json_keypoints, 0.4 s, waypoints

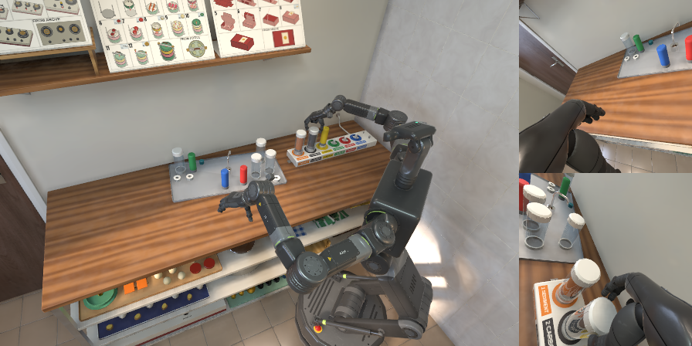R 538 -495 1014, 0 0 -100, 99 13 0, 63, tips 15 8 124, 24 86 126, 6 86 125, -10 40 66, -21 39 59. L 510 339 1109, 0 0 -100, -100 0 0, 96, tips 15 12 123, 21 -106 124, 4 -106 125, -13 -107 122, -28 -104 102. Base. Camera 56 1009 2064, 36 -65 -68, -86 -52 4
{"right": {"points": [538.6, -494.7, 1134.2, 497.0, -500.2, 1014.3, 579.2, -489.7, 1014.0], "thumb": [15.4, 7.9, 124.2], "index": [24.1, 85.6, 125.5], "middle": [6.5, 85.8, 125.3], "ring": [-9.6, 40.2, 65.9], "little": [-21.3, 39.1, 59.1]}, "left": {"points": [510.6, 338.8, 1229.4, 452.4, 338.8, 1109.5, 568.4, 338.9, 1109.3], "thumb": [15.1, 12.0, 123.1], "index": [21.1, -105.7, 124.2], "middle": [4.0, -106.2, 125.3], "ring": [-12.5, -106.9, 121.5], "little": [-28.1, -104.4, 102.2]}, "base": [0.0, 0.0, 0.000]}

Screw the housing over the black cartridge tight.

{"right": {"points": [539.1, -495.8, 1133.4, 502.0, -512.9, 1013.2, 576.5, -477.1, 1013.6], "thumb": [15.3, 8.0, 124.3], "middle": [6.5, 85.9, 125.7], "ring": [-9.7, 39.5, 66.1], "little": [-21.1, 39.3, 59.1]}, "left": {"points": [511.3, 338.6, 1229.0, 453.1, 338.8, 1109.1, 569.1, 338.9, 1108.9]}, "base": [0.1, 0.0, 0.000]}
